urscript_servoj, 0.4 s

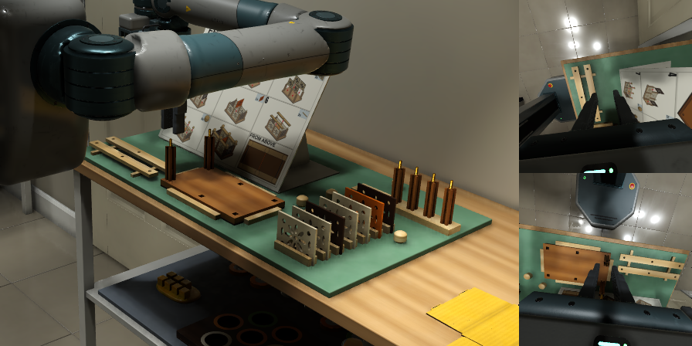R joints 90 9 -85 118 -88 94 -71, 426 52 151, 0 0 -100, 0 100 0, 28. L joints 96 53 -89 120 95 -93 -23, 518 265 166, 0 0 -100, 100 -1 0, 38. Torso joints 665. Camera -596 -1293 747, 64 67 -38, 74 -67 5
servoj([1.5723, 0.1651, -1.4843, 2.0623, -1.5332, 1.6473, -1.2452]) # right
rq_move(199) # right
servoj([1.6672, 0.9201, -1.5600, 2.0940, 1.6615, -1.6182, -0.4020]) # left
rq_move(179) # left
set_torso([0.665])

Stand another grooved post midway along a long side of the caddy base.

servoj([1.6189, 0.3330, -1.4196, 2.0128, -1.4593, 1.7022, -1.4532]) # right
rq_move(193) # right
